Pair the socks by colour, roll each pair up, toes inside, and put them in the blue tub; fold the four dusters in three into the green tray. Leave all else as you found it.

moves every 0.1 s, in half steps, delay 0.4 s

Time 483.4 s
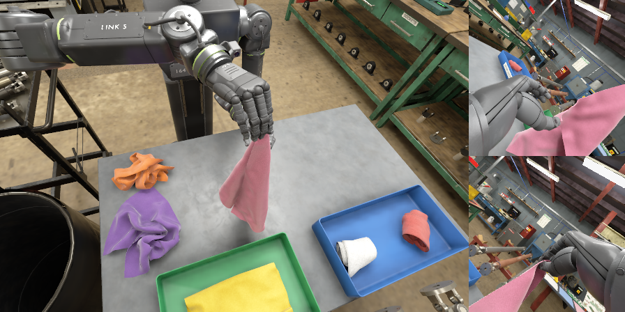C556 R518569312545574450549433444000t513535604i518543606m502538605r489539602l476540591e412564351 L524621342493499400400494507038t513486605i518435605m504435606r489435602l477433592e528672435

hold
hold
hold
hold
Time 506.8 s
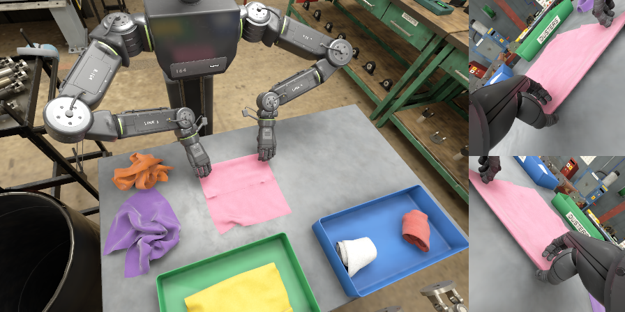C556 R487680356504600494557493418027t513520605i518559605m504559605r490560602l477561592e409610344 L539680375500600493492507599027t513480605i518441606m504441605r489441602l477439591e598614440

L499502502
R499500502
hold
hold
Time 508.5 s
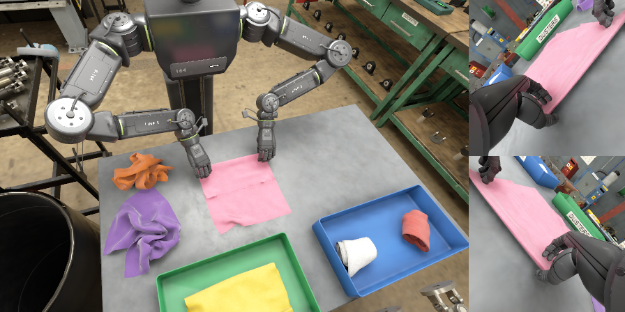C556 R487681356504600494557493418027t513520605i518559605m504559605r490560602l477561592e409611344 L539682375500600493492507599027t513480605i518441606m504441605r489441602l477439591e598615440

R499502502 Lt499501500
L500502500
Rt500499500
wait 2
Rt500504500i500495500m500495500r500495500l500495500 Lt500496500i500507499m500504500r500505500l500505500
hold
Rt500504500i500495500m500495500r500495500l500495500 Li500506499m500504500r500505500l500505500
R500502500t500504500i500495500m500495500r500495500l500495500 Lt500496500i500505500m500505500r500505500l500505500
Rt500504500i500495500m500495500r500495500l500495500 Lt500496500r500505500l500505500
Rt500504500i500495500m500495500r500495500l500495500 Lt500495500i500504500m500505500r500505500l500504500
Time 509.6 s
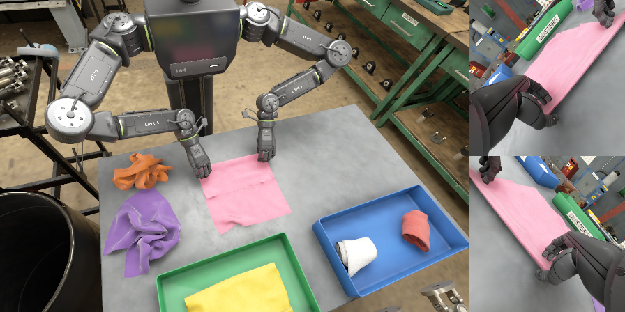C556 R487682356504600494557493418025t512520604i518558605m504558605r489559602l477560592e409611344 L539682375500600493492507599026t513481604i518443606m504442605r489442602l477440591e598615440

Rt500505500i500494500m500494500r500495500l500495500 Lt500495500i500505500m500505500r500505500l500504500
Rt500505500i500494500m500494500r500495500l500495500 Lt500495500m500505500r500505500l500504500
R498504499t500506500i500494500m500494500r500495500l500495500 Lt500495500i500505500m500505500r500505500l500504500
Rt500507499i500493499m500493499r500495500l500495500 Lt500494500i500505500m500505500r500505500l501505500
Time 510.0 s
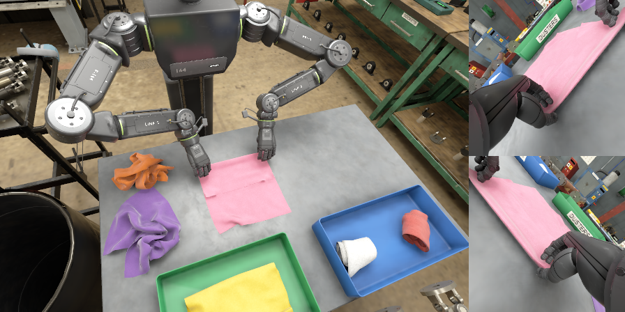C556 R487682356504600494557493418013t512525605i518550605m504551606r489551602l477552592e409611344 L539682375500600493492507599016t513477604i518451605m504448605r489449602l476448591e598615440

R497504500t500509499i500493498m500498499r500495500l500495500 Lt500494500i500505500m500505500r500505500l501505500
Rt500507498i500497499m500497498r500494500l500495500 Lt500492499i500506498m500506499r500505500l500505500
Rt500512496i499495498m500495498 Lt500491499m500506499r500504500l500505500
Rt501517494i499492497m500493498 Lt500491498i500502500m500502499
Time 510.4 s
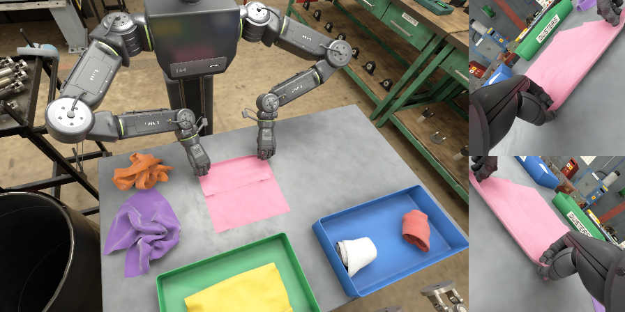C556 R487681356504600494557493418007t512526605i518545606m504547606r489546602l477547592e409611344 L539682375500600493492507599008t513474605i518455605m504452605r489455602l476452591e598615440

Rt501519493i499491496m500493497 Lt501486495i499505498m500503498
Lt501480493i498510496m500505497
Rt501519493 L499502502t500480493
Li499509496
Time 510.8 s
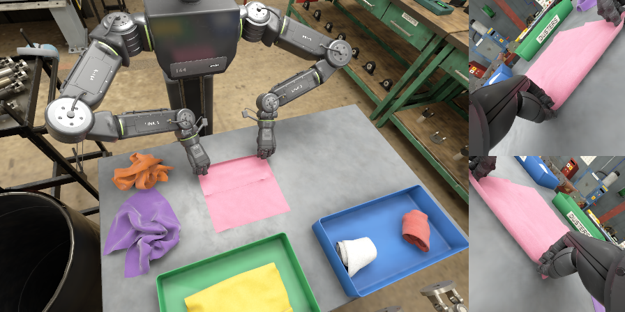C556 R487681356504600494557493418003t513529605i518542605m504546606r489539603l476541592e409611344 L539681375500600493492507599003t513473606i518458605m504457606r489461602l476458592e598615440

Lm500503499
L502504501
R499504502
hold
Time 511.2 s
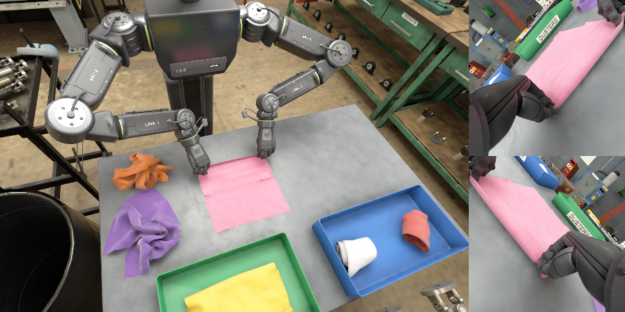C556 R487682356504600494557493418001t514529605i519541605m503544605r489538602l476540592e409611344 L539682374500600493492507599000t513470605i517459605m503459604r489462602l477460592e598615440

hold
hold
hold
L500504500
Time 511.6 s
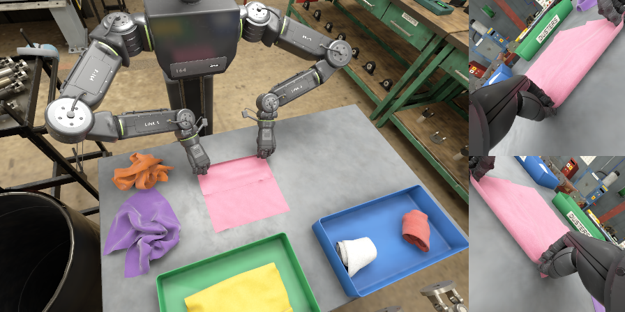C556 R487682356504600494557493418000t514530605i519541605m503543605r489538602l476540592e409611344 L539682375500600493492507599000t514469605i518457606m503459605r489462602l477460592e598615440

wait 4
R498490499 L501490498
R501476496 L501476496
R502460491 L502460491
R503450490 L503450490
R503444487 L504444485
R507442482498500499500e493456497 L505442481498502499500
R509442476e494456498 L507442475
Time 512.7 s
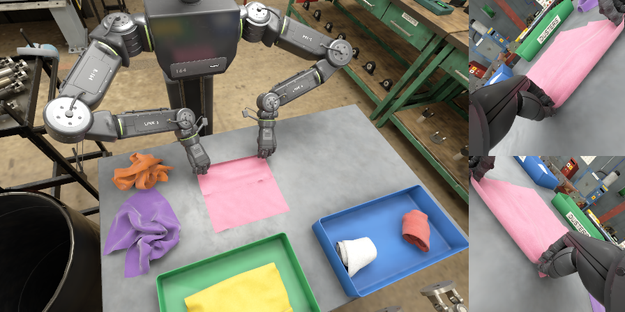C556 R487678355504600494557493418000t514531605i519542605m503542604r489538602l476540592e409609344 L540679374500600493492507599000t514468605i518456606m503460605r489462602l477460592e598613440

R510444472497498497500e490458500 L510444472496502499500
R510446472e490462500 L511446470
R508450471497498497500e490464502 L511450470496502499500e501480496
R508456471 L510456472e499476489
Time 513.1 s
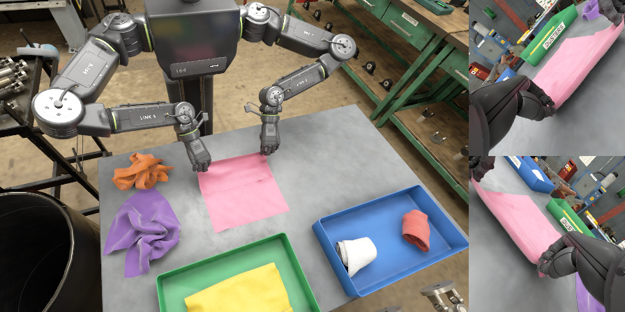C556 R488670352504600494557493418000t514531605i519542605m503542604r489538602l476540592e407604344 L540670371501600492492508599000t514468605i518456606m503459605r489462602l477460592e599610440

R509466473497498497500 L507464475
R505476481 L504476483497500500500
R502488491
hold
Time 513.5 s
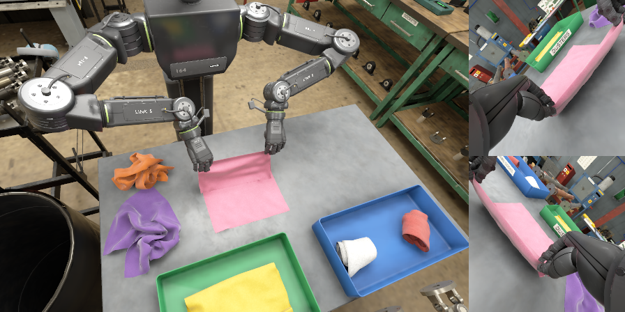C556 R490661347505600493558491419000t514531605i519542605m503542604r489538602l476540592e406597344 L542661366501600491493509599000t514468605i518456606m503459605r489462602l477460592e599606440

hold
hold
hold
hold
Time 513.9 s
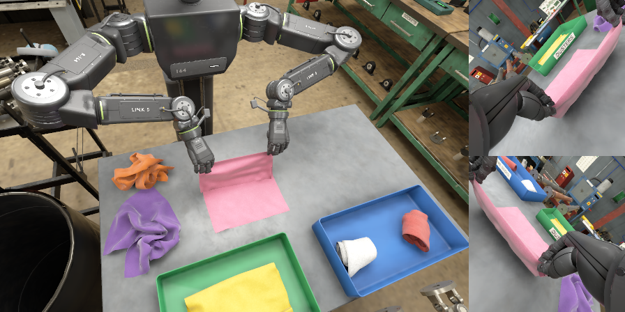C556 R491657344506599492558490419000t514531605i519542605m503542604r489538602l476540592e405594344 L543657363501599489493511599000t514468605i518456606m503459605r489462602l477460592e599603438

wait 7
R502482488498500499500 L504482488498500499500
R506464474495500496500 L509464473494500498500
R510446459492500494500 L510446459490500500500
R508438452488500493500 L509438453487500500500
R507428447486500492500e482466509 L509428448486500499500
R507424444486502492500e482462509 L507422444484500497500
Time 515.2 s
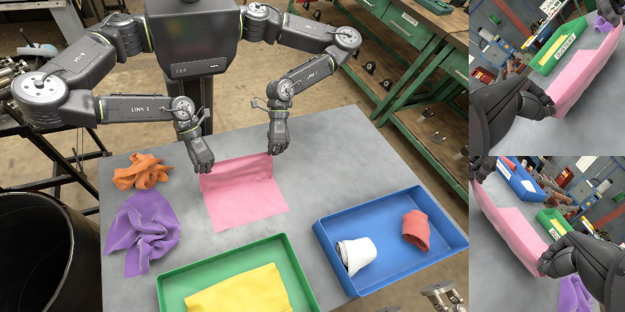C556 R491656343507599491558489419000t514531605i519542605m503542604r489538602l476540592e405594344 L544656361501599489493511599000t514467605i518456606m503459605r489462602l477460592e599603438

R506416441488500490500 L506416441484500497500
R505414440488500490500 L505412440483500499500
R502410437485500490500 L503410438480500499500e490468471
R499408438483502489500 L501408439480500499500
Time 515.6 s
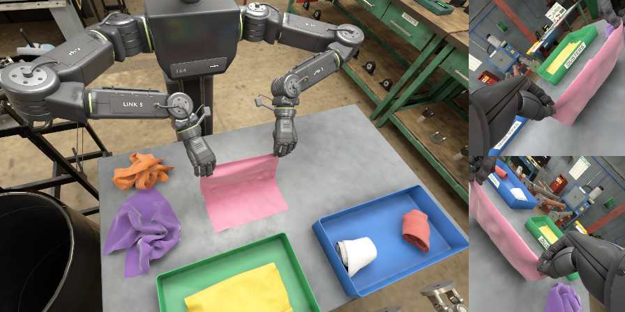C556 R493645334511598485558481420000t514531605i519542605m503542604r489538602l476540592e402589345 L546645353501598482494518598000t513467605i518456606m503459605r489462602l477460592e599600436

R495406439482502488500 L496406441478500498500
R492406442483502486500e482476513 L494408441480498499500
R490410443483502489500e482474513 L491410444481498498500
R487412446485502490500e484476513 L489414447481498498500
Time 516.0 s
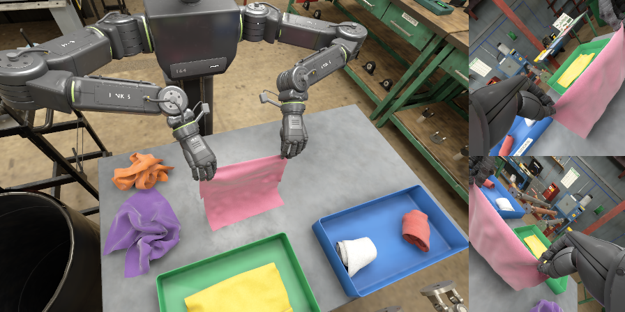C556 R494629322517596476556471422000t514531605i519542605m503542604r489538602l476540592e398582348 L547629340502596471494529595000t513467605i518456606m503459605r489462602l477460592e597593430

R486420450485502490500e486482512 L485418452481498498500
R485424455488500490500 L485424455483498499500
R484432459488500490500 L486430460484500500500
R484440466489502491500 L488440467486500499500
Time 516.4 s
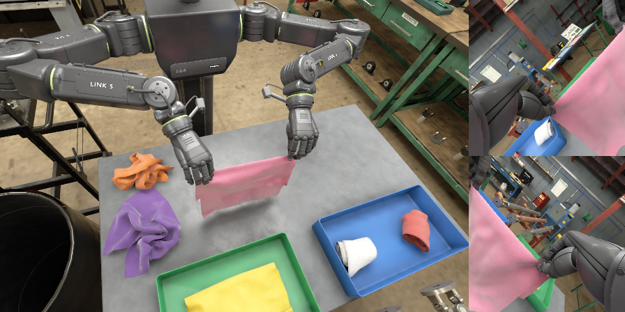C556 R494615312522592468553461425000t514531605i519542605m503542604r489538602l476540592e396579350 L546615331503592462493538592000t513467605i518456606m503459605r489462602l477460592e595590426

R489460478 L491460480
L495480491
hold
R500498503
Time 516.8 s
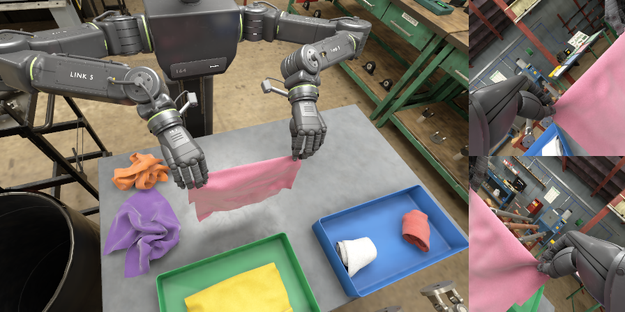C556 R491602304527588461550453428000t514531605i519542605m503542604r489538602l476540592e393576352 L544602322504588453493547588000t513467605i518456606m503459605r489462602l477460592e592586420

hold
hold
hold
L499498504
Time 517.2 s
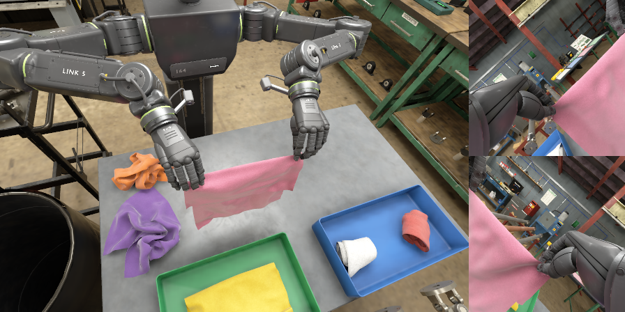C556 R490598301528587459549450428000t514531605i519542605m503542604r489538602l476540592e392576353 L543598320504587451493550587000t513467605i518456606m503459605r489462602l477460592e590584417

R499498504
hold
hold
hold
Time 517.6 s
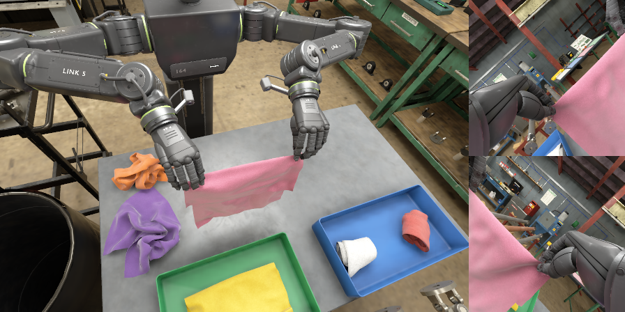C556 R491598302528587459549450428000t514531605i519542605m503542604r489538602l476540592e392576353 L543598320504587451493550587000t513467605i518456606m503459605r489462602l477460592e590584417

hold
B503499500
B512496500
B524493500
B535489500
B543487500
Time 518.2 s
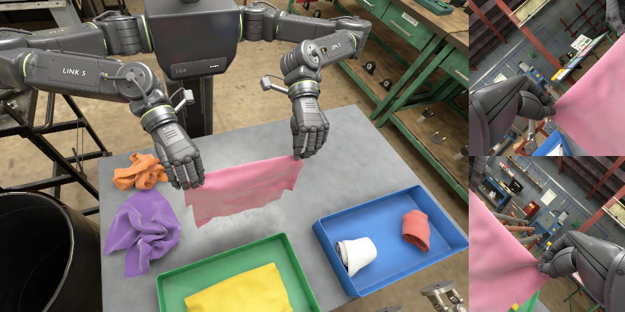C556 R490598302528587459549450428000t514531605i519542605m503542604r489538602l476540592e392576353 L543598320504587451493550587000t513467605i518456606m503459605r489462602l477460592e590584418

L498502496 B547485501
B546486501
B540488500
B531490500
